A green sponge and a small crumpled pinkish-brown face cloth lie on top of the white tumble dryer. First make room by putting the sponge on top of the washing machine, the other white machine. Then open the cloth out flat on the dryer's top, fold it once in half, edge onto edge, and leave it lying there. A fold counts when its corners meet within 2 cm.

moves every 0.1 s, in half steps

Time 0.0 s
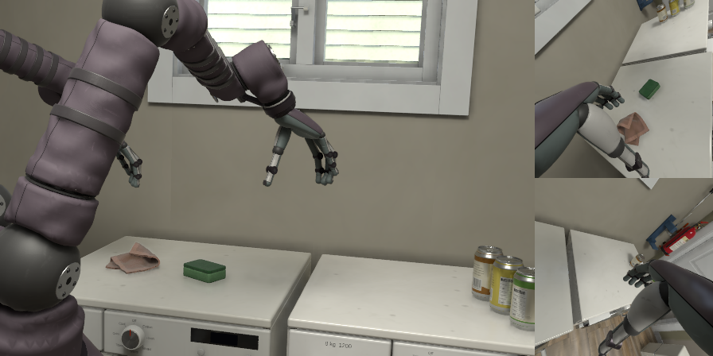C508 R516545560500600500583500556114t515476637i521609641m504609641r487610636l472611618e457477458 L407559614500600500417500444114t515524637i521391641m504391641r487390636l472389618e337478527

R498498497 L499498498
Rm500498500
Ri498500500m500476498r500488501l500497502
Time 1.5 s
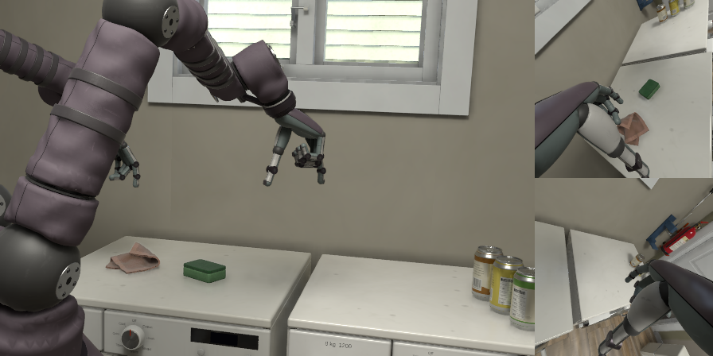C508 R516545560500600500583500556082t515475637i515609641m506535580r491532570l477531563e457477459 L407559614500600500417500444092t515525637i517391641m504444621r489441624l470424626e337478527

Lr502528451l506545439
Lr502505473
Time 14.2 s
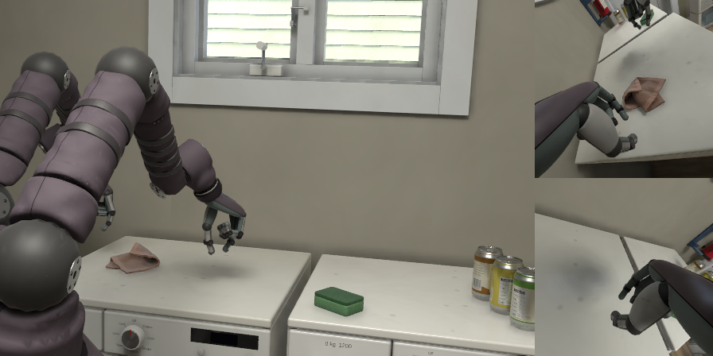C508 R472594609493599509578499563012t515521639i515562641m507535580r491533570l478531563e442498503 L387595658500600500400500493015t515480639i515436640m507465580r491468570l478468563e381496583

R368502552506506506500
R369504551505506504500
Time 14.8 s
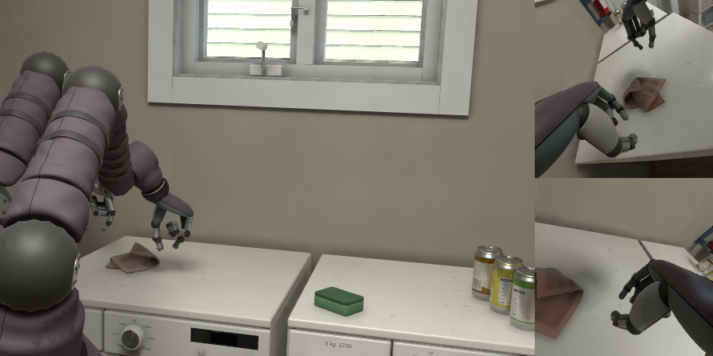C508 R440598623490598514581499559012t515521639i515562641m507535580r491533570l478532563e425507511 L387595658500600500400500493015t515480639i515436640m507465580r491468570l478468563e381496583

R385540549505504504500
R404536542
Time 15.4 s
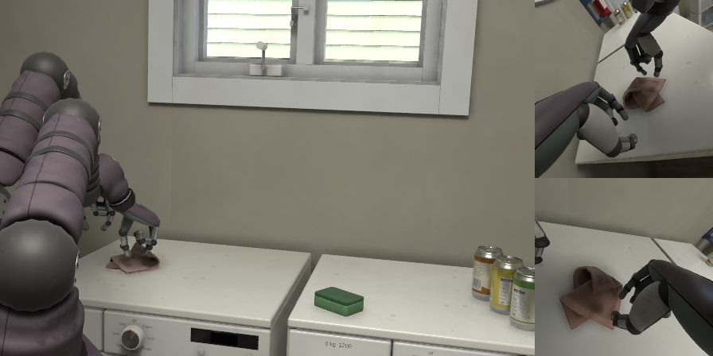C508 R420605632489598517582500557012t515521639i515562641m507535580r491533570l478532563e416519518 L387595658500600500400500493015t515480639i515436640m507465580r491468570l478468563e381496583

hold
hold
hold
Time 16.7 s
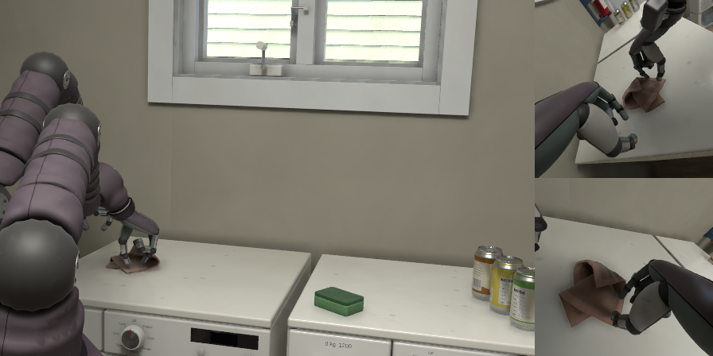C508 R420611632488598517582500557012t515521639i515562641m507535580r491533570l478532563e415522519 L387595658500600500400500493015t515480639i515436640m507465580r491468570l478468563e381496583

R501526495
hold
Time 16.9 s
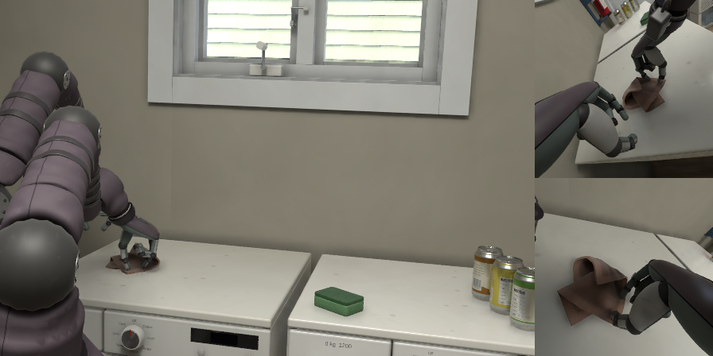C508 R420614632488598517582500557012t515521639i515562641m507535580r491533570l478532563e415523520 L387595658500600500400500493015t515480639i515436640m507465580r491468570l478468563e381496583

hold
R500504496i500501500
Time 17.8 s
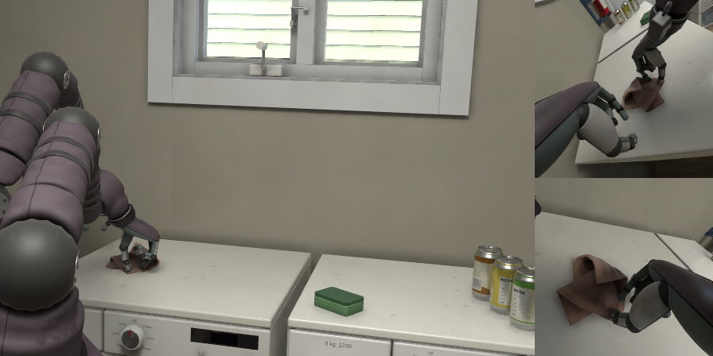C508 R420614632488598518582500557007t516525639i515558640m507535580r491533570l478532563e415523520 L387595657500600500400500493015t515480639i515436640m507465580r491468570l478468563e381496583

R498506497t499504500i500496500
Rt499504500i500495500
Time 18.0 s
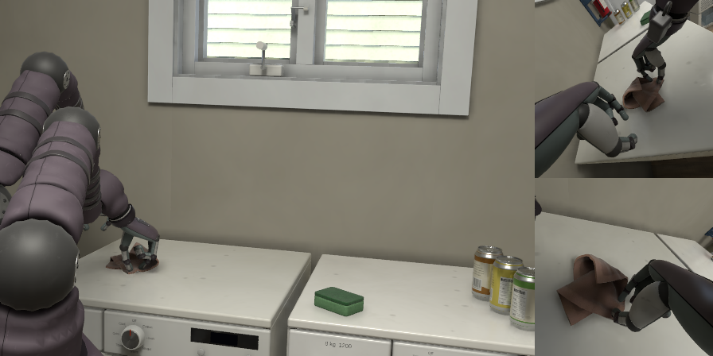C508 R420614632488598518582500557003t516527639i515555640m507535579r491533570l478532563e415523520 L387595657500600500400500493015t515480639i515436640m507465580r491468570l478468563e381496583

Rt499504500i500495500
R500506496t500504500i500496500
Rt500504500i500495500
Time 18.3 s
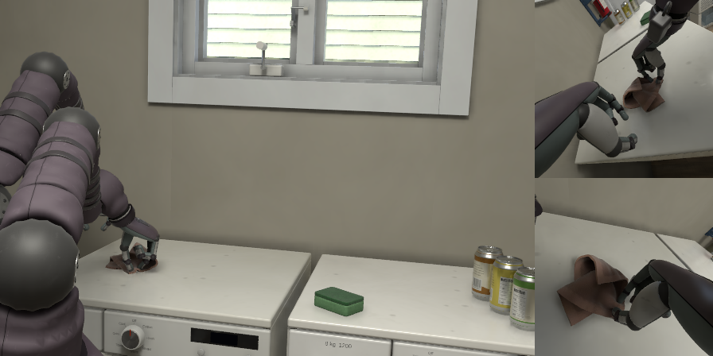C508 R420614632488598518582500557000t516529640i515552641m507535580r491533570l478532563e415523520 L387595658500600500400500493015t515480639i515436640m507465580r491468570l478468563e381496583

Rt499505500i500495500
Rt499502500i500497500
Rt500507498i501493497m500500499r500500499l500500499
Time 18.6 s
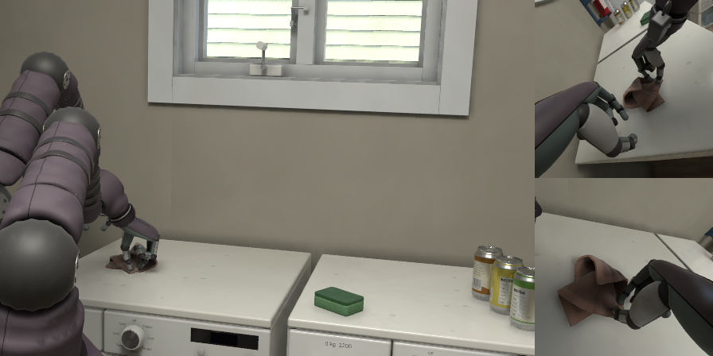C508 R420614632488598518582500557000t516529640i515551641m507535580r491533570l478532563e415523520 L387595658500600500400500493015t515480639i515436640m507465580r491468570l478468563e381496583

Rt500513496i502488494m500500496r500500496l500500497
Rt501517495i503484493
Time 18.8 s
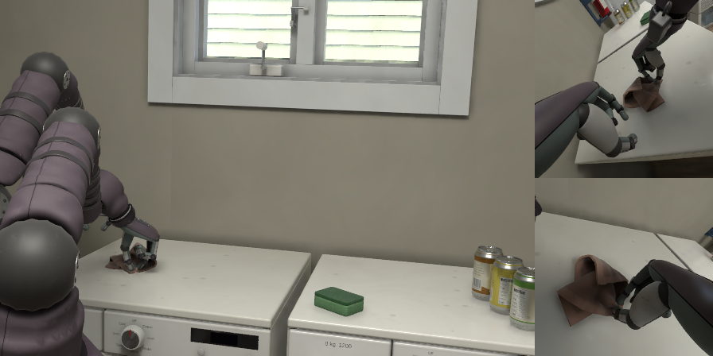C508 R420614632488598518582500557000t516531639i515549640m507535578r491533569l478532562e415523520 L387595658500600500400500493015t515480639i515436640m507465580r491468570l478468563e381496583

Ri502486494m500500496r500500496l500501497
Rm500500496r500501496l500501497
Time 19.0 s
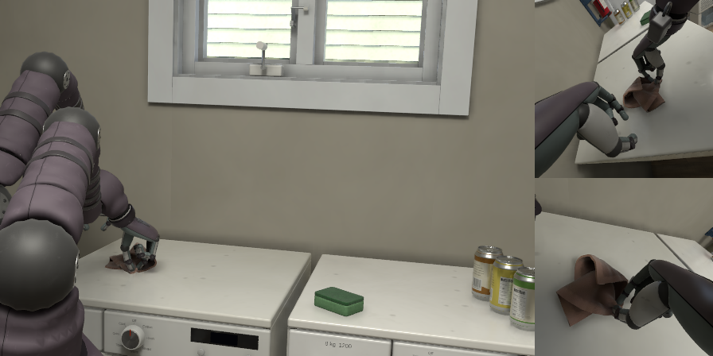C508 R420614632488598518582500557000t517532639i516548640m507535575r491533566l478532560e415523520 L387595657500600500400500493015t515480639i515436640m507465580r491468570l478468563e381496583

Rm500500496l500501497
Rm500500496r500501497l500501497
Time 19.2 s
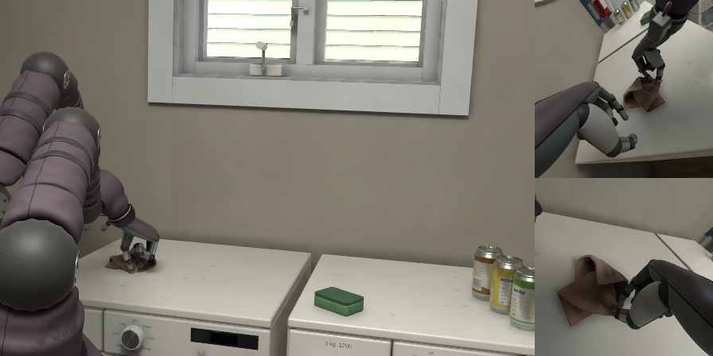C508 R420614632488598518582500557000t516532639i515548640m507536573r491533563l478533557e415523520 L387595658500600500400500493015t515480639i515436640m507465580r491468570l478468563e381496583

R501502495m500500496r500501497l500501497
R502486492m500500496r500501497l500501497
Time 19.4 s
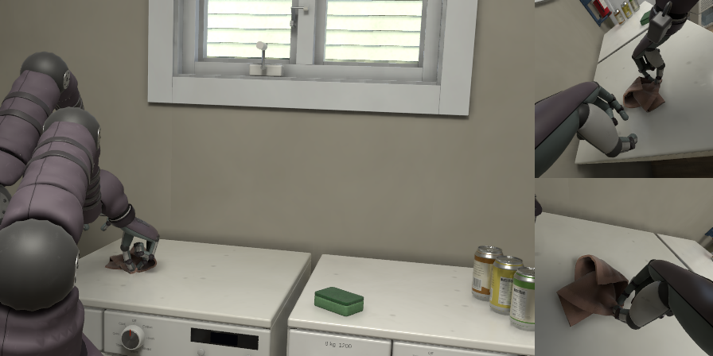C508 R420614632488598518582500557000t516532639i515548640m507536570r491534562l478533556e415523520 L387595658500600500400500493015t515480639i515436640m507465580r491468570l478468563e381496583

R505464485497498499500m500501496r500501497l500501497
R509438476r500501497
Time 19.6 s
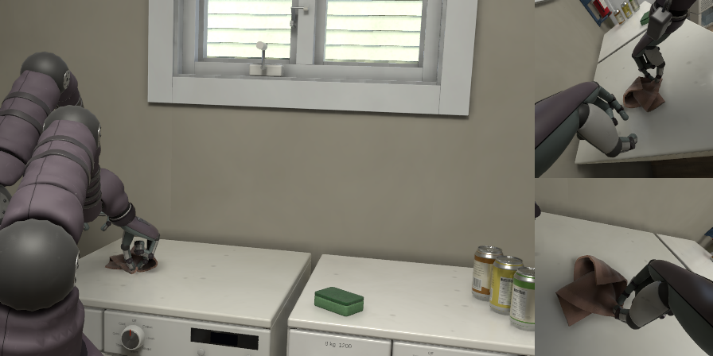C508 R421613632488598517582500557000t516532639i515549640m507536568r491535560l478534554e415522519 L387595658500600500400500493015t515480639i515436640m507465580r491468570l478468563e381496583

R513420467499498498500m500501498r500501498l500501498
R520422453498498497500m500501499r500501499
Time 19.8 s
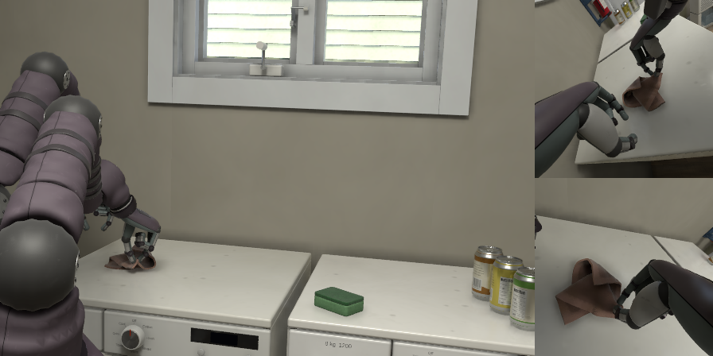C508 R421607629488598517582500557000t516532639i515549640m507537566r491535558l478535552e416516517 L387595658500600500400500493015t515480639i515436640m507465580r491468570l478468563e381496583

R527436437496498498500
R535456423496498498500
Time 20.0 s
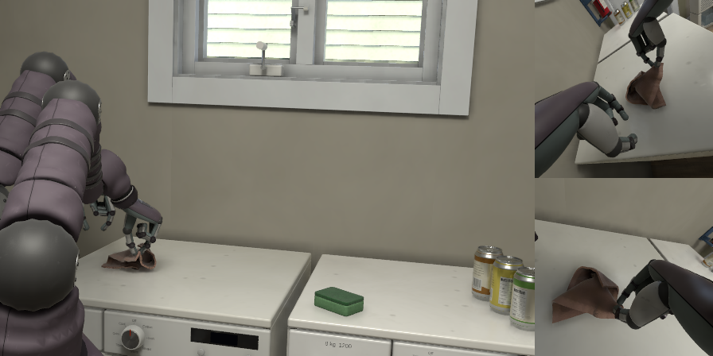C508 R423602626489598516582500558000t516532639i515549640m507537566r491536558l478535552e417510513 L387595657500600500400500493015t515480639i515436640m507465580r491468570l478468563e381496583

R540476415496498498500
R542498411496498498500
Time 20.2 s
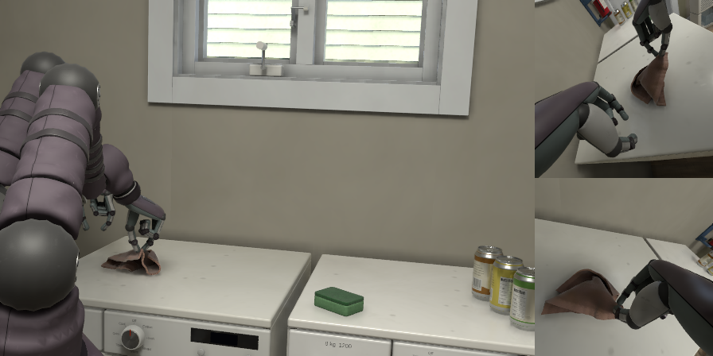C508 R427598618490598515581500558000t516532639i515549640m507537566r491536558l478535552e418503508 L387595658500600500400500493015t515480639i515436640m507465580r491468570l478468563e381496583

R542514411496498498500
R540528415496498498500e498464466
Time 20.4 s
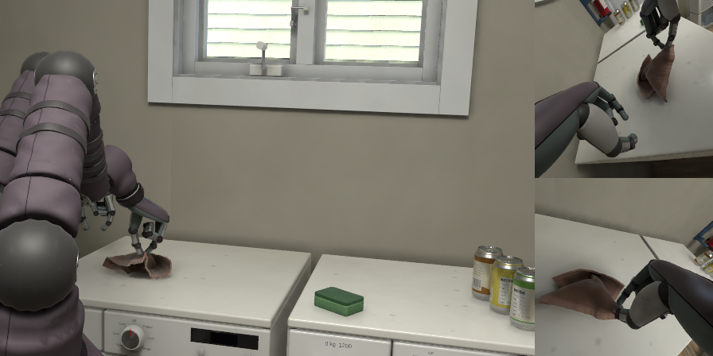C508 R430599611490599514581500559000t516532639i515549640m507537566r491536558l478535552e417499504 L387595657500600500400500493015t515480639i515436640m507465580r491468570l478468563e381496583

R539536418496498498500l499501500e491474473
R534538428496498498500
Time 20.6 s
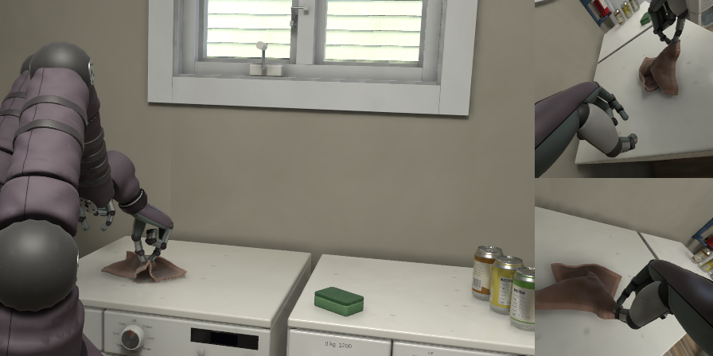C508 R434602604491599513580499559000t516532639i515549640m507537566r491536558l477535552e417496501 L387595658500600500400500493015t515480639i515436640m507465580r491468570l478468563e381496583

R528534439
R517522459497500499500
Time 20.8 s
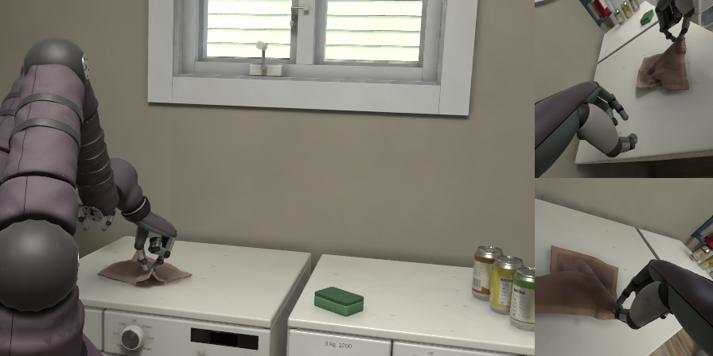C508 R436605599491599512580500560000t516532639i515549640m507537566r491536558l477536552e415495500 L387595658500600500400500493015t515480639i515436640m507465580r491468570l478468563e381496583

hold
hold
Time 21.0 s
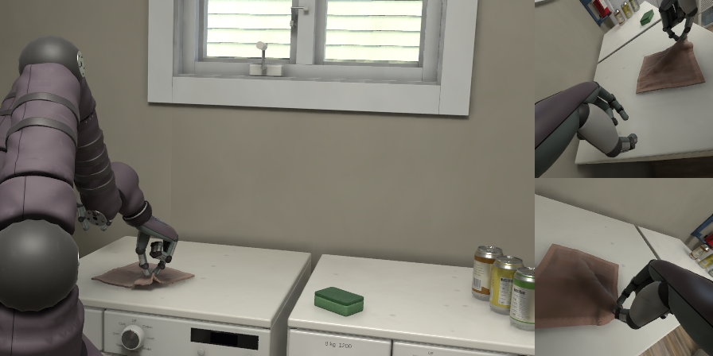C508 R437607597492599512580500560000t516532639i515549640m507537566r491536558l477536552e414495499 L387595658500600500400500493015t515480639i515436640m507465580r491468570l478468563e381496583

hold
hold
hold
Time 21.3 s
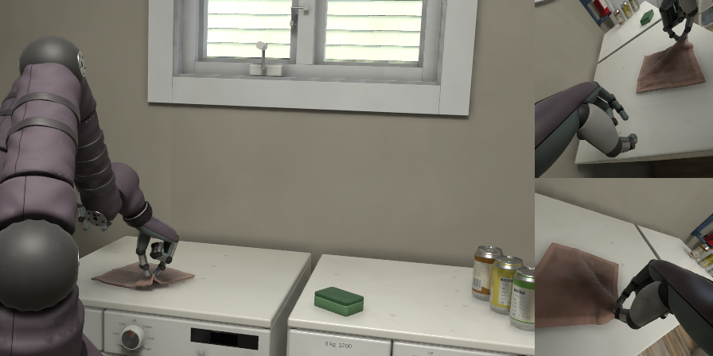C508 R437607596492599511580500560000t516532639i515549640m507537566r491536558l477536552e414495499 L387595658500600500400500493015t515480639i515436640m507465580r491468570l478468563e381496583

R503506498500488500500
R505514497502478499500
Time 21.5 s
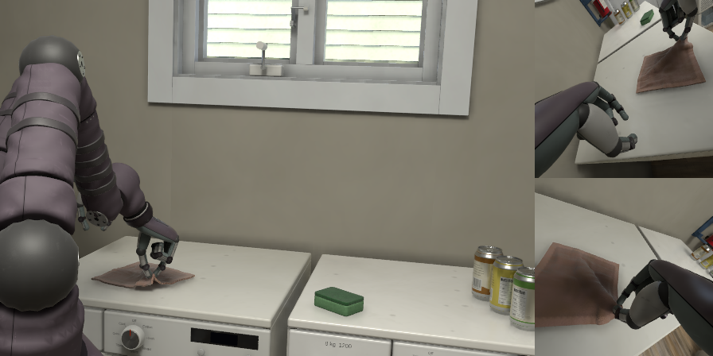C508 R438608597491599511578500562000t516532639i515549640m507537566r491536558l477536552e414495499 L387595658500600500400500493015t515480639i515436640m507465580r491468570l478468563e381496583

R507522496500470500500
R505524492498468501500e412538509
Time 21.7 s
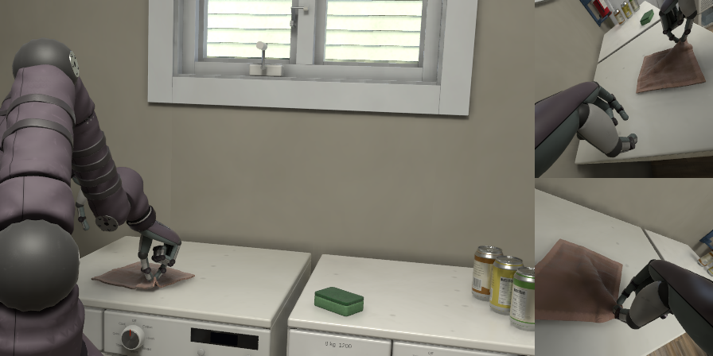C508 R438610596491599510573500569000t516532639i515549640m507537566r491536558l477536552e411496500 L387595658500600500400500493015t515480639i515436640m507465580r491468570l478468563e381496583

R506520494498466501500
R505516497502462499500 Lt500501500i500499500
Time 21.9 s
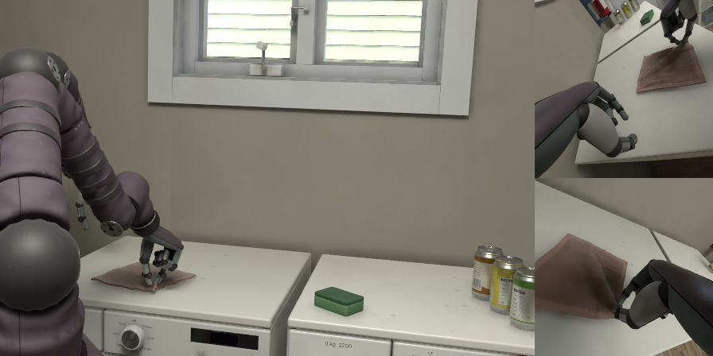C508 R438612596489599508567501574000t516532639i515549640m507537566r491536558l477536552e403499501 L387595658500600500400500493015t515480639i515436640m507465580r491468570l478468563e381496583

R507512500504464500500 L501500490
R508514498503468501500 L507500481500496500500
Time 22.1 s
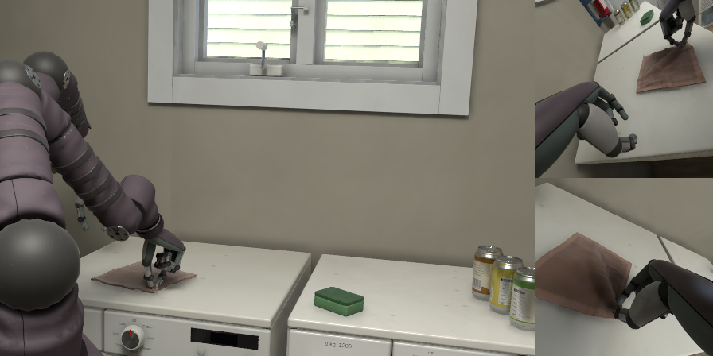C508 R439613596489599507559501581000t516532639i515549640m507537566r491536558l477536552e395504502 L387595657500600500400500493016t515481639i515435640m507465580r491468570l478468563e381496583

R505510497503478501500t500511497i502490495m500500502r500500501l501499502 L513502467499492498500
R500506493t499501499i501501498m500497505r500498506l501497506 L518504456497486499500
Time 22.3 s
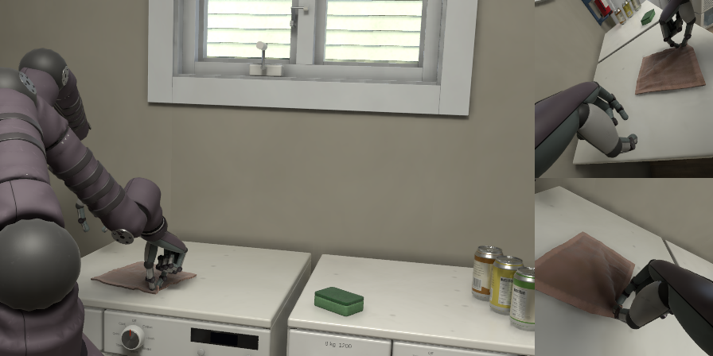C508 R440614596488599507552500586000t516532639i515549640m507537567r491536558l477535553e393508503 L388596655500600500400500490016t515481639i515435640m507465580r491468570l478468563e381495582

R497502490t499491500i500512500m499498511r500499508l500498507 L524508443497482499500
R496502489500498500500t499488500i500514500m499499511r500497510l501497507 L528510434496476498500e494462455
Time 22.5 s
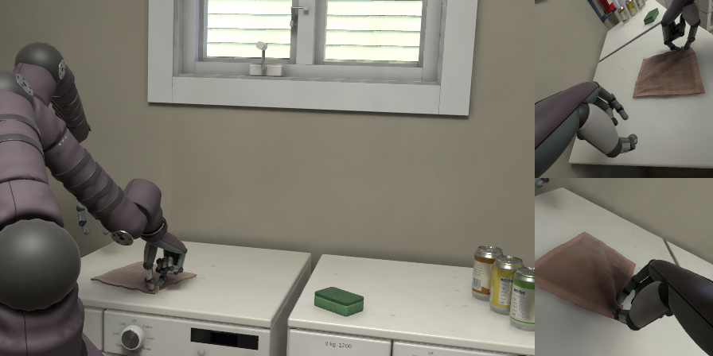C508 R439614595488599507551500586002t516528639i515555640m507535574r491534564l477533558e391508503 L390597650500600499401500485016t515481639i515435640m507465580r491468570l478468563e380492579

R497500490t499487500i500513501r500499506l500499505 L530512430496474498500
R495500491t499491500i500508501r500498504l500499504 L530512430495470499500
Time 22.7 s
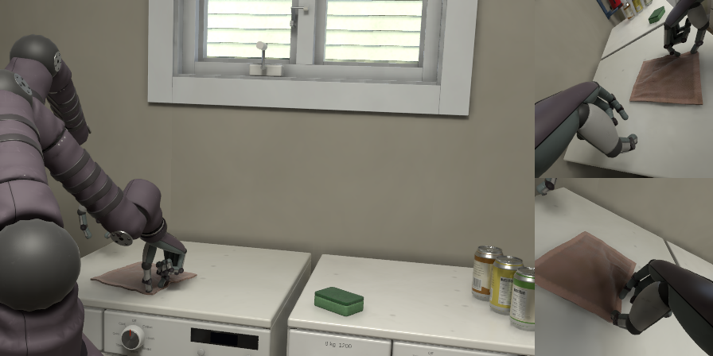C508 R439614595488599507550500586013t515521639i515563640m506535579r491533569l478532561e391508503 L393598644501600498403501477016t515481639i515435640m507465580r491468570l478468563e379488574

R495500491t499493500i500505501m500500502 L529510431495470499500
R495500491t499495501 L529510431495470499500
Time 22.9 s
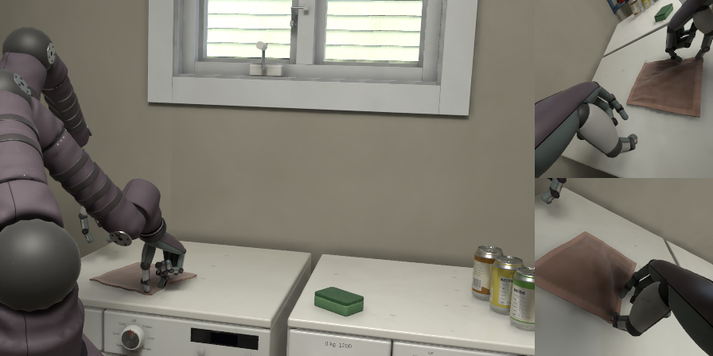C508 R439614594488599507550500586016t515519639i515565640m506535580r491532570l477532563e391508503 L395599639502600496405501468016t515481639i515435640m507465580r491468570l478468563e377485570

R494500490t500501500i500501500 L527510432495472499500
R497500490t500507500i500496499m500500499r500500499l500500499 L530510433495472499500
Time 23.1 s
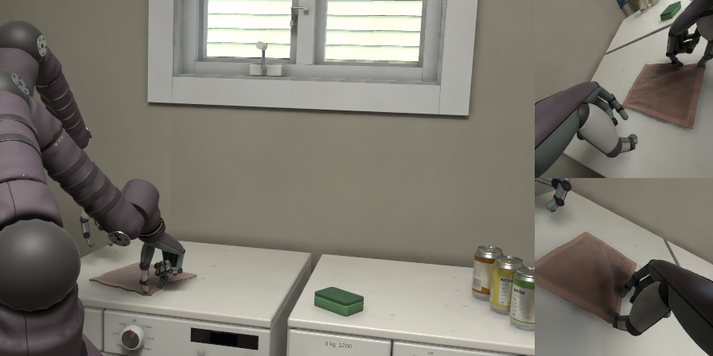C508 R438614594488599507550500586015t515520639i515565640m506535580r491532570l477532563e390508502 L398600633503600495408500461016t515481639i515435640m507465580r491468570l478468563e374482566

R498488492500496500500t500505500e494496494 L530510433496470498500
R499472494499490498500t500501500i500499500e507482489 L530510430496470498500
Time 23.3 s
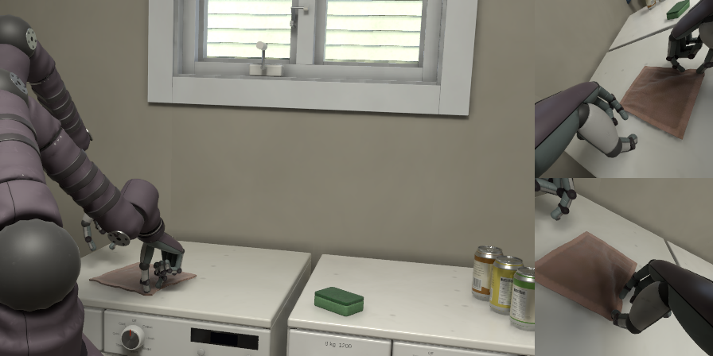C508 R438614593488599507550500587010t515524639i515562639m506535579r491532569l477532562e390508502 L400601629504600494411500455016t515481639i515435640m507465580r491468570l478468563e371480562

R499458498501480497500t500496500i500503501m500500501r500500501e521472488 L530512430496474498500
R498454501500468496500t500495500l500500501e530466489 L528510434496478498500
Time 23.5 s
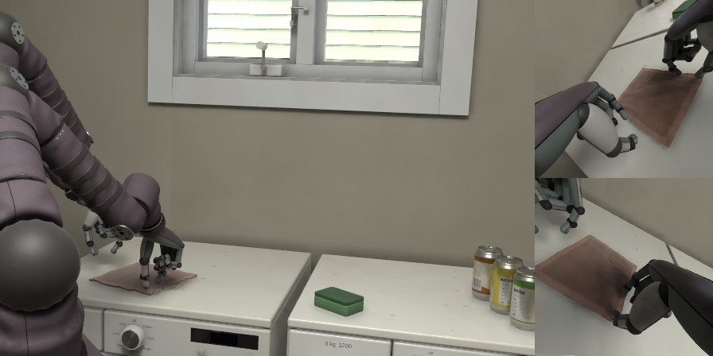C508 R438610593488599506544500590013t515521639i515564640m506535580r491532570l477532562e391506501 L403602622505600493416500446016t515481639i515435640m507465580r491468570l478468563e366479559

R497454507500462496500e538468493 L522508444497482499500
R495456510498460497500e539472495 L518506456497488499500
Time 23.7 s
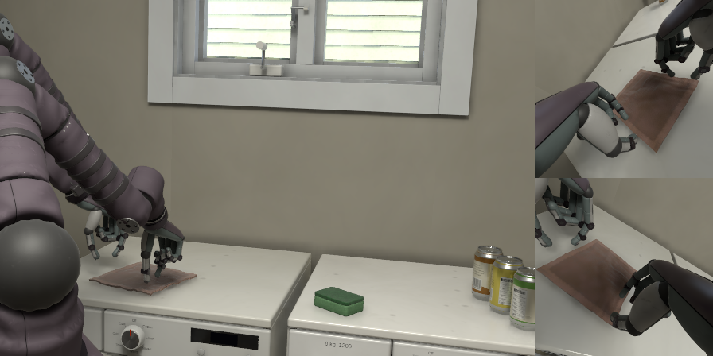C508 R438607594489599504533500594016t515519639i515565640m506535580r491532570l477532563e393503500 L405603618506600492419500442016t515481639i515435640m507465580r491468570l478468563e362478556

R495466508498470497500e531480497 L511502472
R499478503499482498500 L507500484500496500500
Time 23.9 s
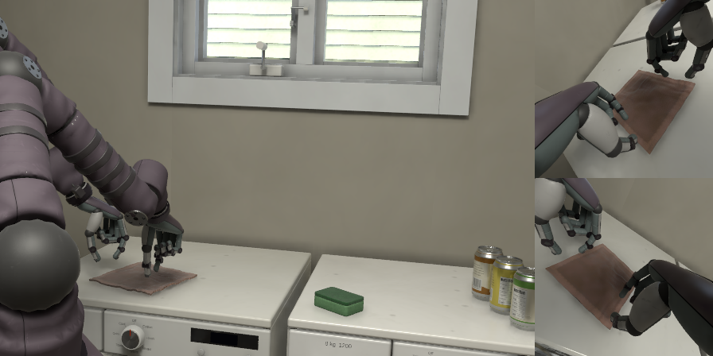C508 R437604594490599502525500597016t515519639i515565640m506535580r491532570l477532563e396501500 L406604616506599492420500440016t515481639i515435640m507465580r491468570l478468563e360478555

hold
R499496498
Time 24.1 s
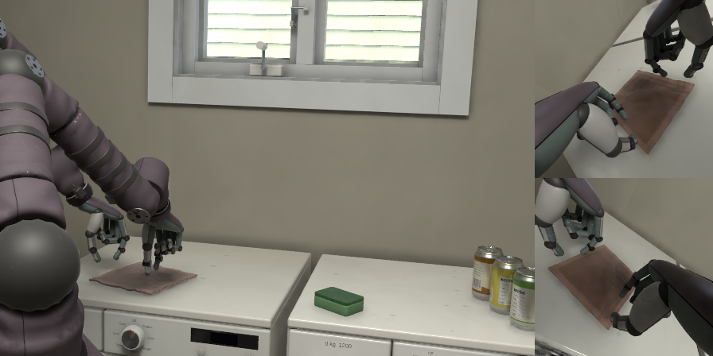C508 R437603595490599502523500597016t515519639i515565640m506535580r491532570l477532563e397501500 L406604615506599492420500440016t515481639i515435640m507465580r491468570l478468563e359478555

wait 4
R499498498
R499500498
hold
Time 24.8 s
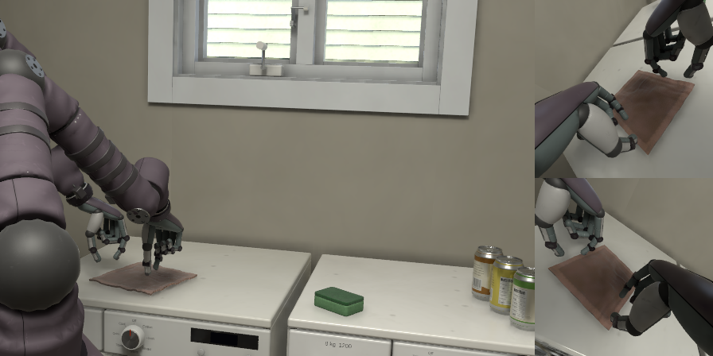C508 R437604595490599502523500597016t515519639i515565640m506535580r491532570l477532563e397501500 L406604615506599492420500440016t515481639i515435640m507465580r491468570l478468563e359478555

hold
R499498498
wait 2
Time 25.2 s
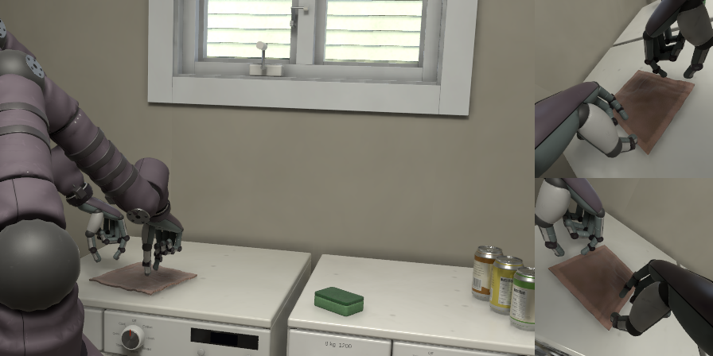C508 R437604595490599502523500597016t515519639i515565640m506535580r491532570l477532563e397501500 L406604615506599492420500440016t515481639i515435640m507465580r491468570l478468563e359478555

R502518499500494500500 L496516493500496500500
R503536501500490500500 L493536488500490500500
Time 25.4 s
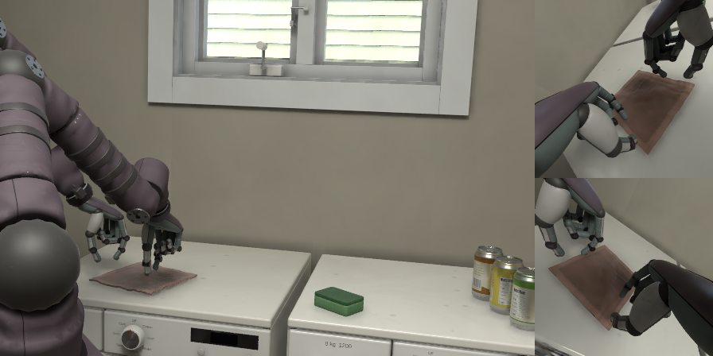C508 R437604595490599502523500597016t515519639i515565640m506535580r491532570l477532563e397501500 L406604615506599492420500440016t515481639i515435640m507465580r491468570l478468563e360478555

R503552501500488500500 L491550489500488500500
R503552501500490500500e491542531 L493550492500490500500
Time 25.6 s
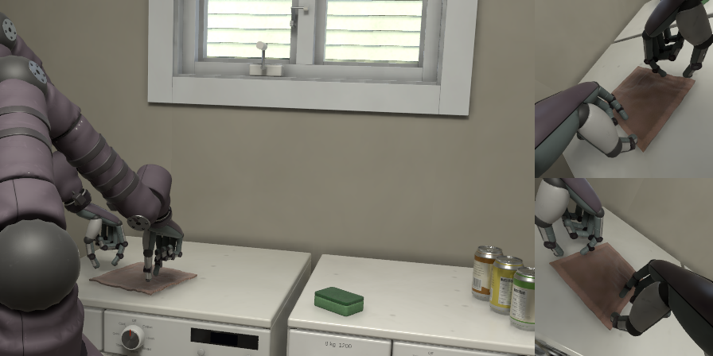C508 R438608595490599502519500598016t515519639i515565640m506535580r491532570l477532563e398504503 L405608614506599492422500437016t515481639i515435640m507465580r491468570l478468563e365478557

R500542500 L495542496
R502532499 L499530498
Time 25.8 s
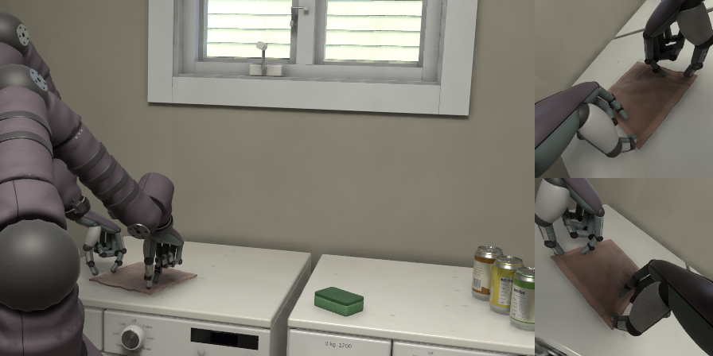C508 R438613595490599501516500599016t515519639i515565640m506535580r491532570l477532563e397507505 L405612614506599492424500435016t515481639i515435640m507465580r491468570l478468563e369480561

L499516498
L501506497
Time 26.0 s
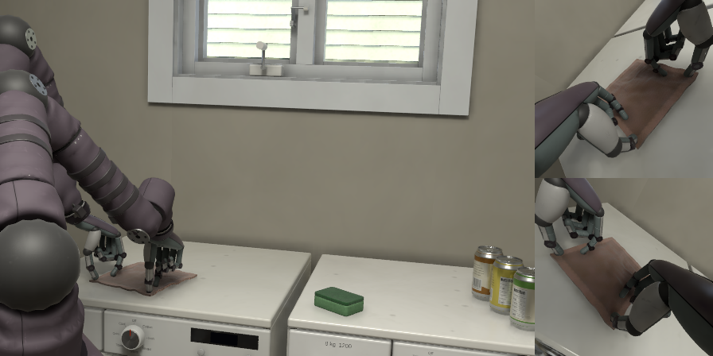C508 R438614596490599501516500599016t515519639i515564640m506535580r491532570l477532563e396508506 L405614614506599492424500435016t515481639i515435640m507465580r491468570l478468563e371481562

Rt500500501
Li500499501
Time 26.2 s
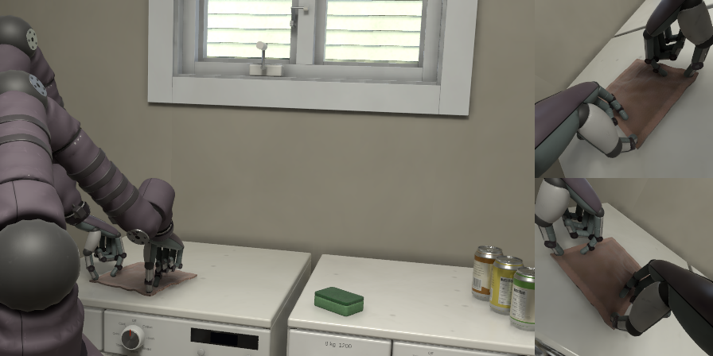C508 R438614596490599502516500599016t515519639i515565640m506535580r491532570l477532563e396509506 L405615614507599492424500435016t515481639i515435640m507465580r491468570l478468563e371481563

Ri499501501
Rt500499500 Lt499501501
R499504498t500505500i500496500 Lt500496500i500504500
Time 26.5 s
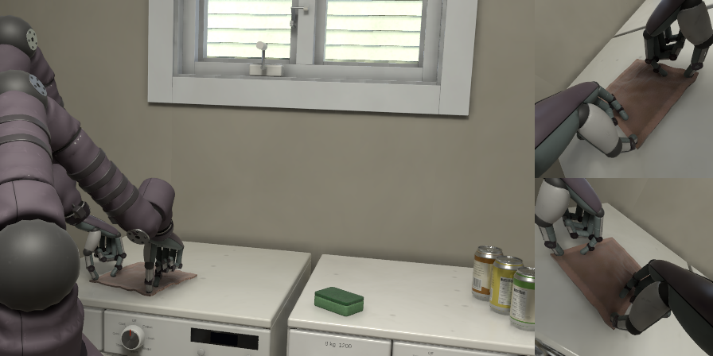C508 R438614596490599502516500599016t515519640i515565641m506535580r491532570l477532563e396509506 L405614614507599492424500435016t515481640i515436640m507465580r491468570l478468563e371481563

R499506498i500495500 L500504496t500495500i500505500
Rt500505500i500495500 L501504495i500505500
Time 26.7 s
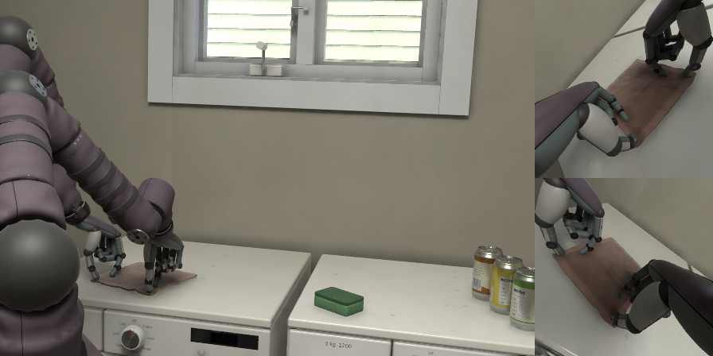C508 R437614596490599502516500599011t515522640i515561641m506535580r491532570l477532563e396509506 L405615614507599492424500435012t515479639i515439640m507465580r491468570l478468563e371481563

R498506497t500505500i500495500 L501504495t500496500i500505500
Ri500495500 Lt500496500i500504500
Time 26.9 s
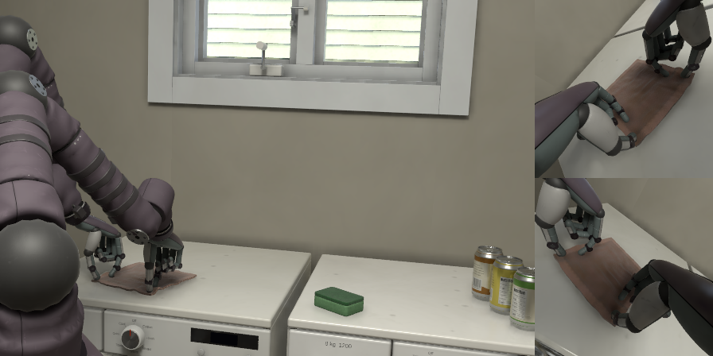C508 R437614596490599502516500599008t515524640i515559641m506535580r491532570l477532563e396509506 L405615614507599492424500435009t515478639i515441640m507465580r491468570l478468563e371481563

R497506499t500505500i500495500 L501504495t500496500i500505500
R497506499t500505500i500495500 L503504493t500496500i500504500
